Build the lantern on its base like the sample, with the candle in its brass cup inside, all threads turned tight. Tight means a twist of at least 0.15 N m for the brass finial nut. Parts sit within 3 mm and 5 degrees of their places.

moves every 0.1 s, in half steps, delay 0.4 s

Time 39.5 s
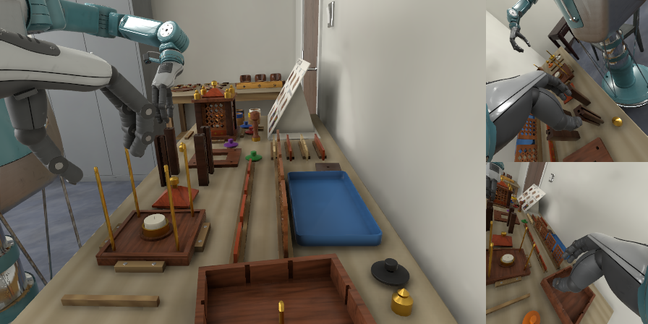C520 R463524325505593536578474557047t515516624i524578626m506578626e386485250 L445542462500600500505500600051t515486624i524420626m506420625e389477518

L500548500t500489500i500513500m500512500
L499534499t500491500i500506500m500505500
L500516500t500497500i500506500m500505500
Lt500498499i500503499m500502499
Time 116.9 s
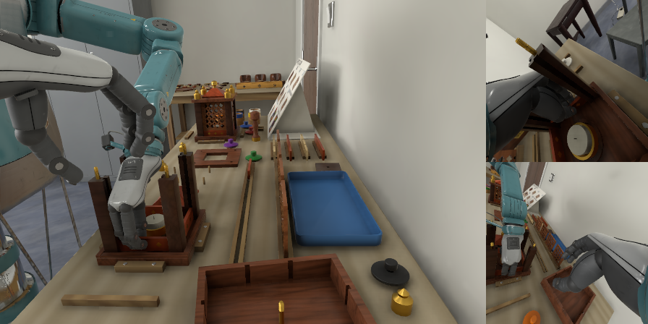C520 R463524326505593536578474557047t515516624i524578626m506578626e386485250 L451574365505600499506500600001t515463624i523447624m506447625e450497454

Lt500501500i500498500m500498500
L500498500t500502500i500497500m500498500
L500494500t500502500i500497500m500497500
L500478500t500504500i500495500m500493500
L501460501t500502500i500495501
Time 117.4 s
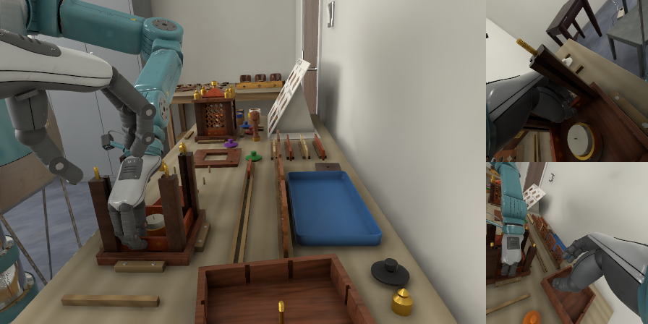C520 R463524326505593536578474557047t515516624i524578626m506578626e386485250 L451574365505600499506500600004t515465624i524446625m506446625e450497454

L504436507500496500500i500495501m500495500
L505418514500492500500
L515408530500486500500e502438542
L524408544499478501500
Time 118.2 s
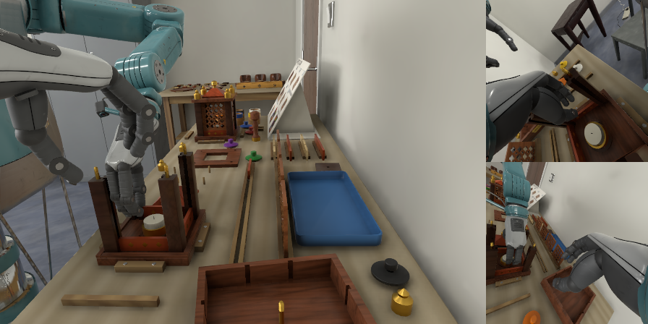C520 R463525325505593536578474557047t515516624i524578626m506578626e386485250 L453556368505600499501501600016t515469624i524438626m507438625e451486461

L544462588499456499500
L546482590499456499500
L547510591499456499500e454504562
L547534591499456499500
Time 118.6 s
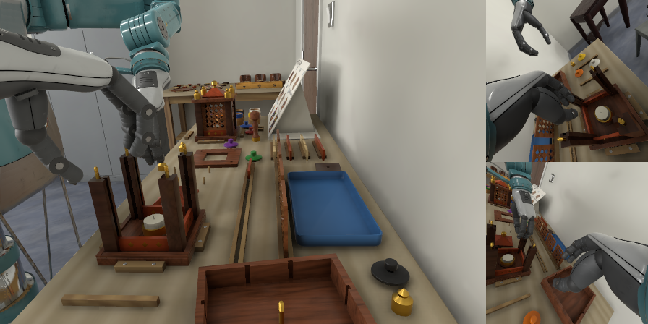C520 R463524326505593536578474557047t515516624i524578626m506578626e386485250 L460540382506600499477502597016t515469624i524438626m507438625e447477477

L547548588499456499500
L546552587500456497500
L546554587500458497500
L546554587500458497500
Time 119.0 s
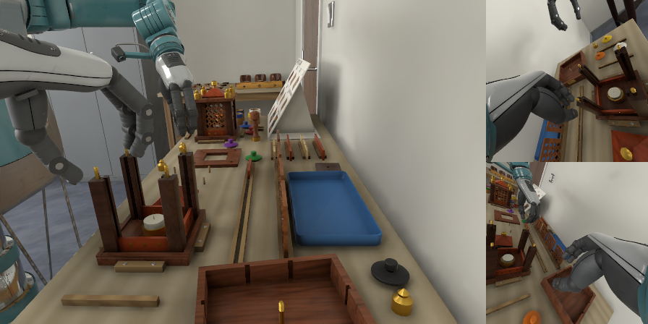C520 R463524326505593536578474557047t515516624i524578626m506578626e386485250 L470536401507600499448504585016t515469624i524438626m507438625e437476491

L546554587501458496500
L544552585501456496500e479518515
L544552585500456497500
L544554585500458497500
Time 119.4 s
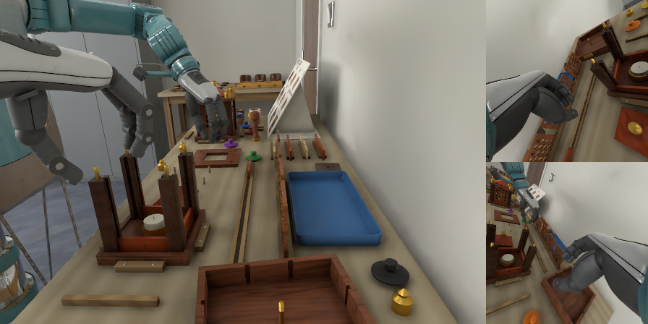C520 R463524326505593536578474557047t515516624i524578626m506578626e386485250 L479546419508600501424506565016t515469624i524438626m507438625e429482500

L543552584501460496500
L539548577501462496500
L530536557501470499500
L521524538501480499500
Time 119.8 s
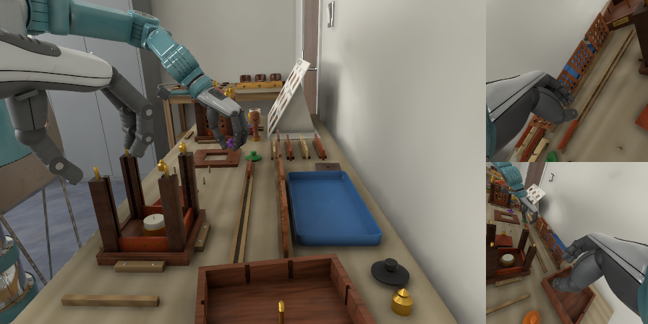C520 R463524325505593536578474557047t515516624i524578626m506578626e386485250 L489557437510599503408508538016t515469624i524438626m507438625e424487503

L512512521501490499500
L506506511501496499500
hold
hold
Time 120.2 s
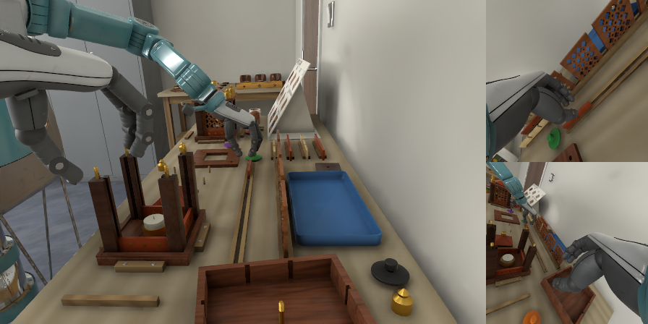C520 R463524326505593536578474557047t515516624i524578626m506578626e386485250 L497567453510599507401509513016t515469624i524438626m507438625e423492503

hold
L501518499500498500500
L503534500
L501542501500498500500e510516487
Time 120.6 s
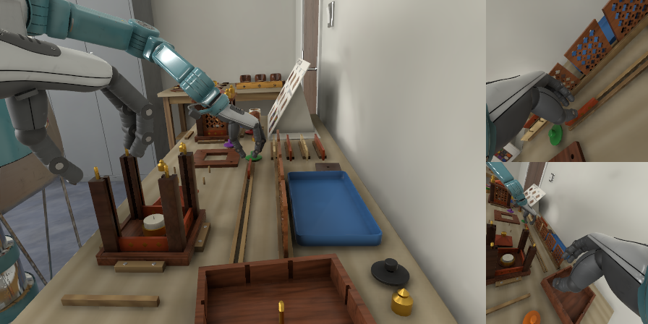C520 R463524326505593536578474557047t515516624i524578626m506578626e386485250 L499569456510599508401510508016t515469624i524438626m507438625e423493502

L501538501
L500524500
L499510499
L500502500
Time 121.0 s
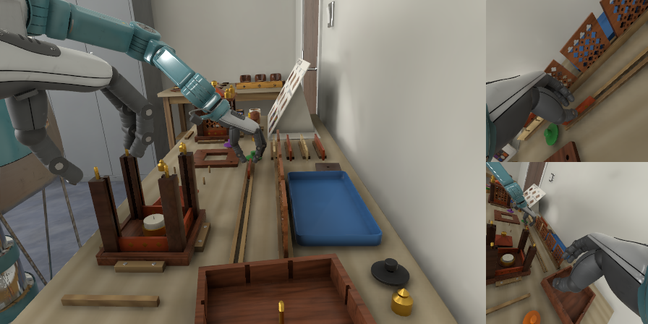C520 R463524325505593536578474557047t515516624i524578626m506578626e386485250 L499573456510599508401510507016t515469624i524438626m507438625e424494501

hold
hold
hold
Lt500495500i500505500m500505500
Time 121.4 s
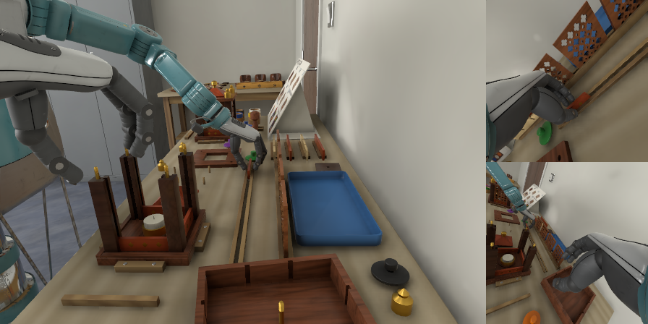C520 R463524326505593536578474557047t515516624i524578626m506578626e386485250 L499578456510599508401510507016t515469624i524438626m507438625e425496500

L500502500
Lt500495500i500506500m500505500
Lt500495500i500506500m500505500
Lt501500500i500506500m500505500
Lt500501500i500506500m500505500
Lt501496499i500502499m500501499
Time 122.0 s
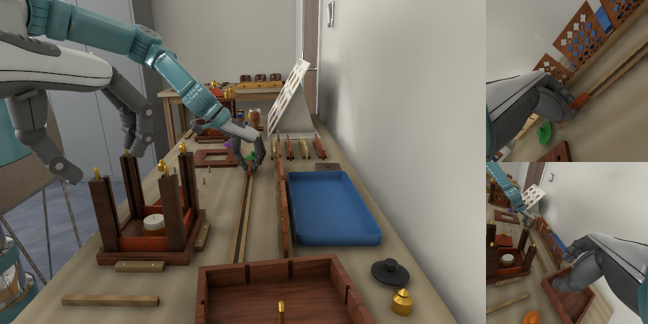C520 R463524325505593536578474557047t515516624i524578626m506578626e386485250 L499578456510599508401510507008t515465624i524442626m507442625e425497500

L500498500t501489497i499503498m500501498
L499480501t501483495i499504498m499503498
L500458500i498506498m499505498
L500446500i498508497m499506497
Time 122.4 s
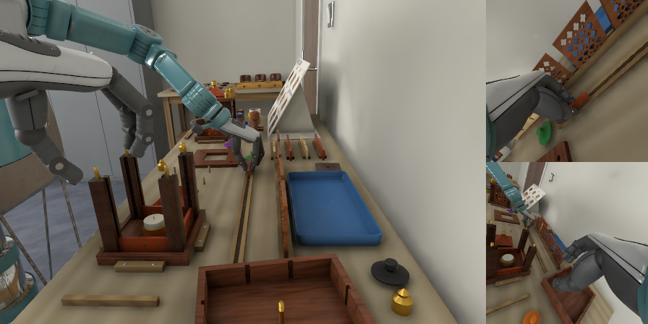C520 R463524325505593536578474557047t515516624i524578626m506578626e386485250 L499578456510599508401510507004t515466625i524447626m507447626e425497499

L500448500m500507497
L500464500
L500482500
hold
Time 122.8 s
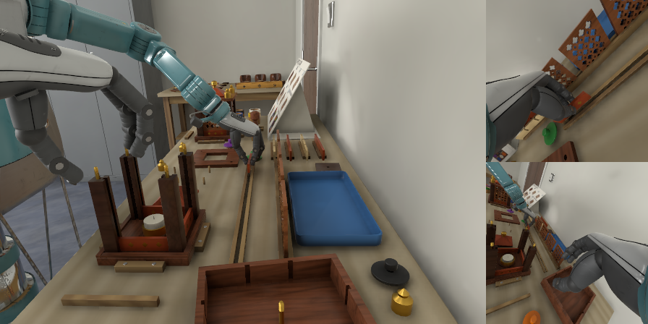C520 R463524326505593536578474557047t515516624i524578626m506578626e386485250 L499572456510599508401510507001t515462624i524446626m506445626e424495501

hold
hold
L492494489500512500500
L482486476500528500500
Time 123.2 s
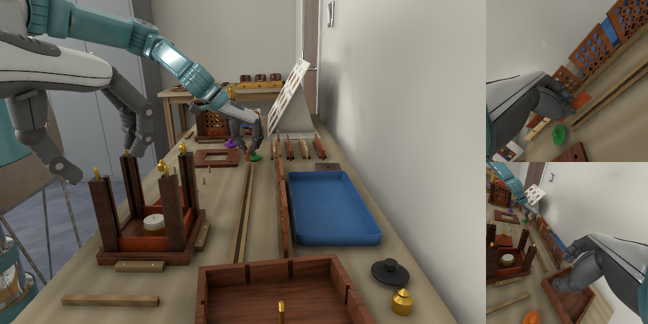C520 R463524325505593536578474557047t515516624i524578626m506578626e386485250 L499566456510599508401510507001t515462624i524447626m507445625e423491503

L469474463500548500500e487472515
L460466450500562500500
L453462443500570500500
L450462440499574501500
L451462439499576501500
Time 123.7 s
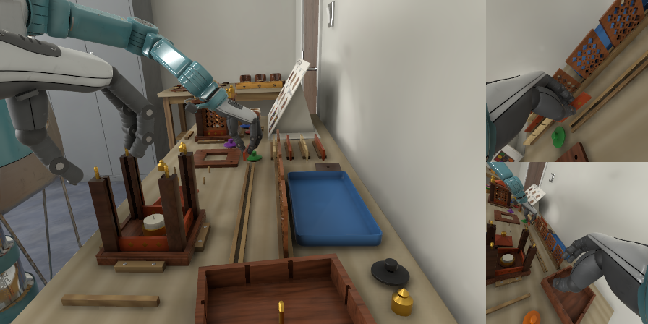C520 R463524326505593536578474557047t515516624i524578626m506578626e386485250 L497565454511599507402510516001t515462624i524447626m507445625e422490504

L453462440499574501500
L454462441499572501500
L457462442499570501500
L455462440499572501500
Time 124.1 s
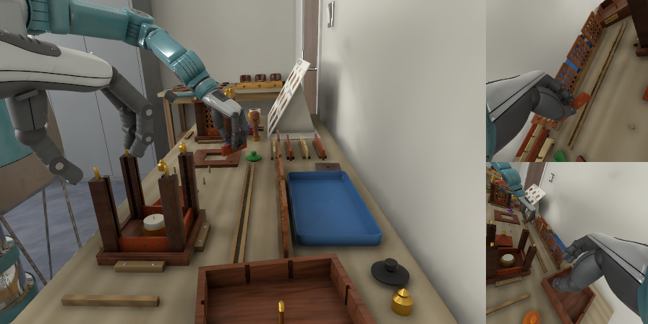C520 R463524326505593536578474557047t515516624i524578626m506578626e386485250 L488557442513599502420510560001t515462624i524447626m507445625e419483507

L453460437499574501500e529500478
L450460437499576501500e537502469
L453460437499576501500e544500462
L454462439499576501500e549500458
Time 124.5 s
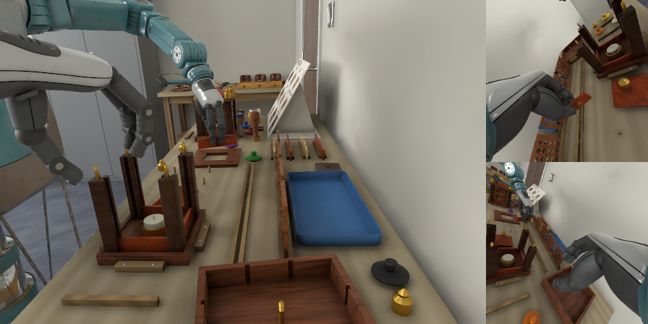C520 R463524325505593536578474557047t515516624i524578626m506578626e386485250 L478549430512599495460510591001t515462624i524447626m507445625e422476505

L454462439499574501500t503487495m499507496e553496448
L453464440500574500500e556494437
L454464439500574500500e556494429
L454474439500574500500e556496420
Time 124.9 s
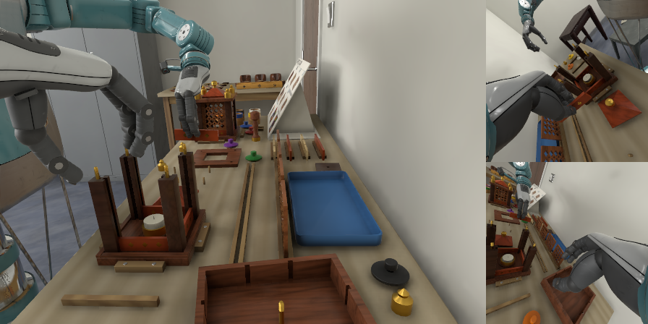C520 R463524326505593536578474557047t515516624i524578626m506578626e386484250 L468541417507599489512510599001t515462624i524447626m507445625e429476500

L454482439500572500500e553498412
L454486439500572500500e548500406
L453486437500572500500e542500397
L453490437500572500500e537500389
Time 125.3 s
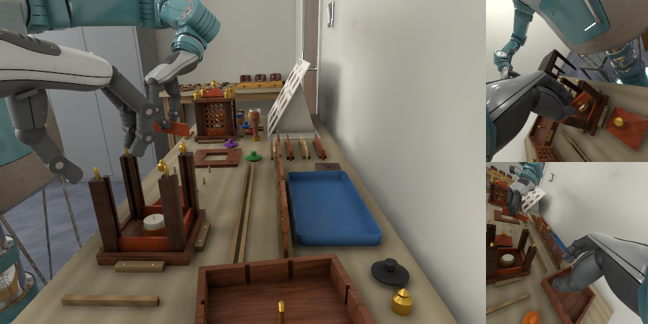C520 R463524326505593536578474557047t515516624i524578626m506578626e386485250 L458534405501599487561510579001t515462624i524447626m507446625e440475488

L455494440500570500500e527500390
L465512453500556500500e517508405
L476530467500538500500e508516431
L487544484500520500500
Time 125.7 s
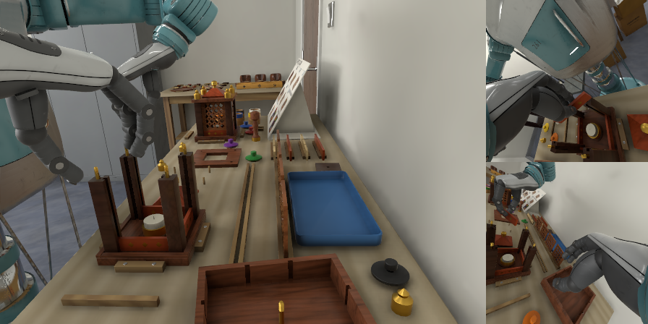C520 R463524326505593536578474557047t515516624i524578626m506578626e386485250 L448530392494599488592510538001t515462624i524447626m507446625e450475468

L494548494
L500536500
L501518501
hold
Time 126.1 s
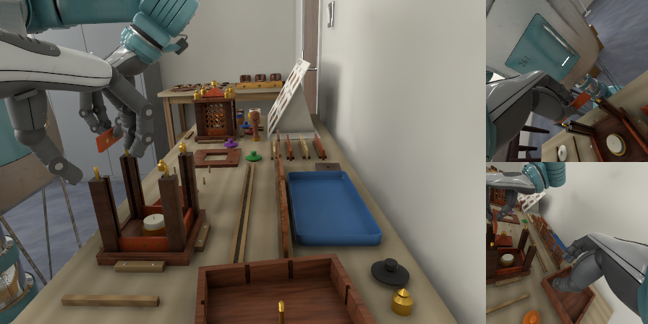C520 R463524325505593536578474557047t515516624i524578626m506578626e386485250 L441532382490599492599510498001t515462624i524447626m507446625e454476449

L500502500
hold
hold
hold
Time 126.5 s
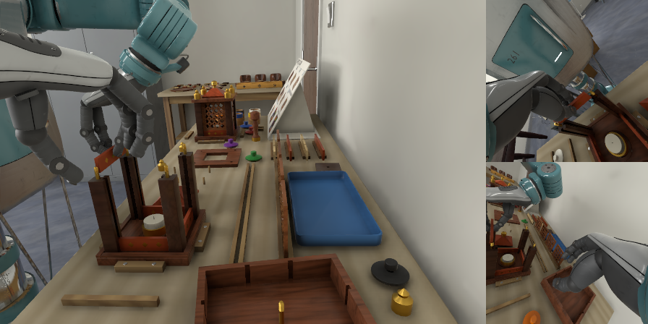C520 R463524326505593536578474557047t515516624i524578626m506578626e386485250 L440539381490599492599510494001t515462624i524447626m507446625e454481447

hold
L500502500497498497500
L500506500497496494500
L501510501
L500512500
L500512500
L500508500
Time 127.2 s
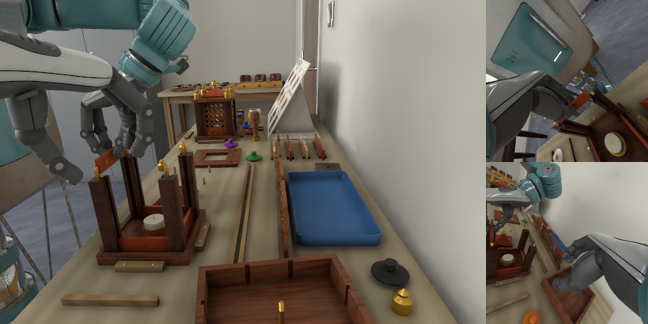C520 R463524325505593536578474557047t515516624i524578626m506578626e386485250 L440540381490599491599509495001t515462624i524447626m507446625e454481447

hold
hold
hold
L499518499500502497500t501487496m499506498
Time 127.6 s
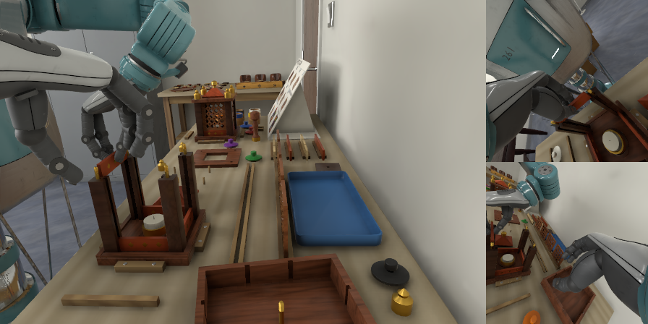C520 R463524325505593536578474557047t515516624i524578626m506578626e386485250 L440542381492599491600507496001t515462624i524447626m507446625e454482448

L499538499499504493500e500508494
L497556500500504489500e500514492
L497564500500504489500e499522490
L500572500501502493500e496532487
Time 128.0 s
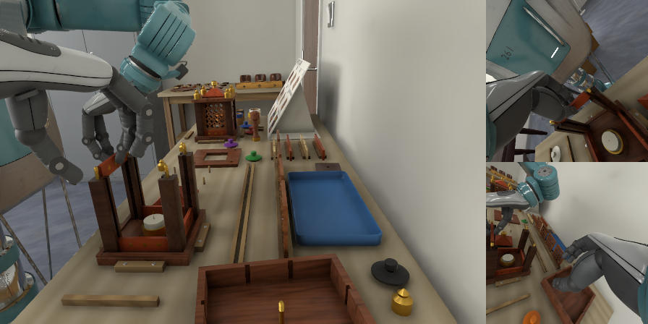C520 R463524325505593536578474557047t515516624i524578626m506578626e386485250 L440543381492599491600507496001t515462624i524447626m507446625e454482448

L501572499e493536487
L500572500e492540489
L500570500e492540489
L500560500e492534489
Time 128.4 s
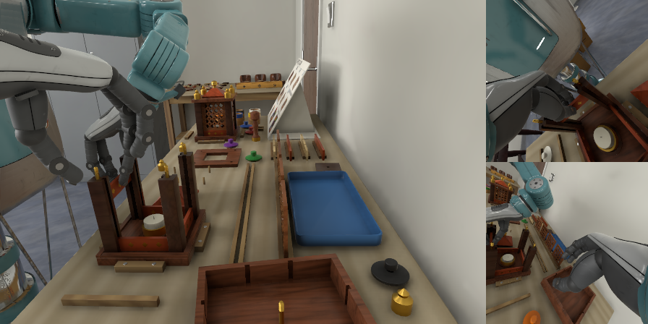C520 R463524326505593536578474557047t515516624i524578626m506578626e386485250 L440555381499600491600501493001t515463624i524447626m506446625e454485446

L500546500
L500526500
L500512500
hold
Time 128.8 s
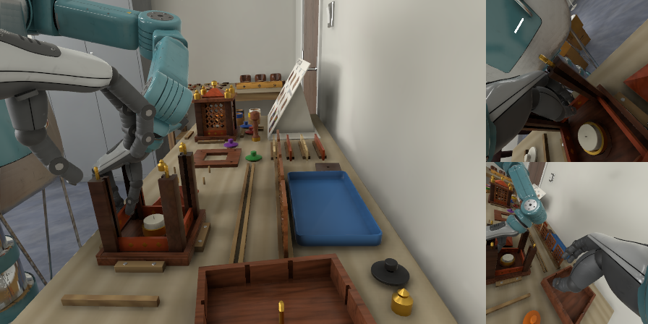C520 R463525326505593536578474557047t515516624i524578626m506578626e386485250 L440569381499600491600500493001t515463624i524447626m506446625e452493443

hold
Lt501490497i499506498m500504498
L500498500t500497499i500502499m500501499
Lt500501500i500499500m500499500
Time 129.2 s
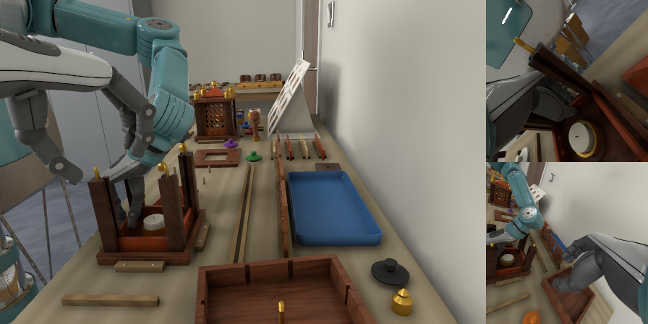C520 R463524326505593536578474557047t515516624i524578626m506578626e386485250 L440574381499600491600500494001t515463624i524447626m506446625e451497442

Lt500501500i499499500m500499500
L500498500t500502500i500498500m500498500
L500494500t500502500i500498500m500497500
L500478500t500505500i500493500m500494500
L501460501i500493500m500494500
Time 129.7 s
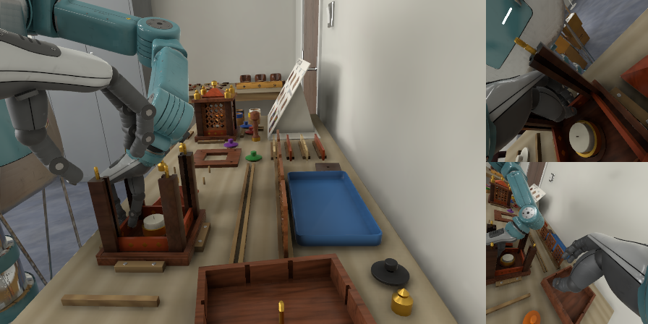C520 R463524326505593536578474557047t515516624i524578626m506578626e386485250 L440574381499600491600500494004t515464625i524446626m506445625e451497442

L507438501500494500500t500502500
L514424503500482500500e511452528
L531420506501462501500t501500500e508448543
L544426510501444501500e502456557
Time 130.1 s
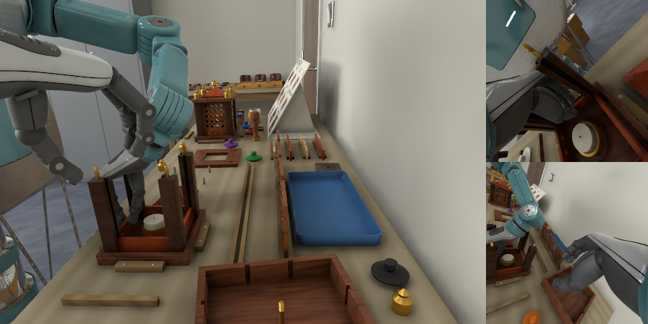C520 R463524326505593536578474557047t515516624i524578626m506578626e386485250 L440571381499600491600500493012t515467625i524441626m506441625e451496442

L554432512500436503500e496464562
L556436512500432503500e494464562
L556436512501430501500e491464559
L556438512503430503500e489464552
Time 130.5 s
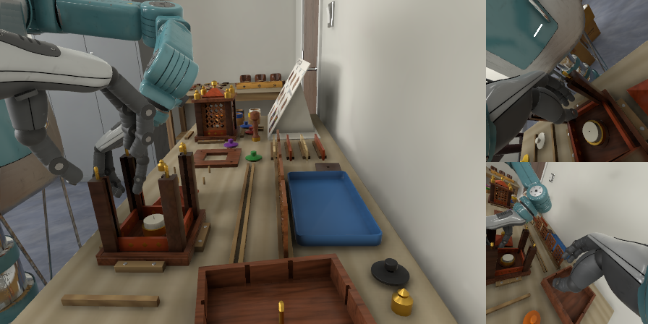C520 R463524325505593536578474557047t515516624i524578626m506578626e386485250 L445556382501600492599500512016t515469625i524438626m506438625e453487448

L556444512500432503500e487464549
L556454512500432503500e485466545
L556474512500432503500e485474539
L556492512500430503500e487480532
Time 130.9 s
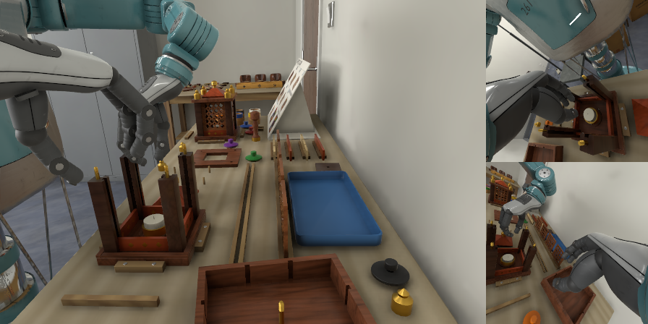C520 R463525325505593536578474557047t515516624i524578626m506578626e386485250 L456542385504600494581501558016t515469625i524437626m506438625e452479461

L556506512500430503500e488482525
L556512512499432501500e491480517
L556516512499432501500
L556518512499430501500
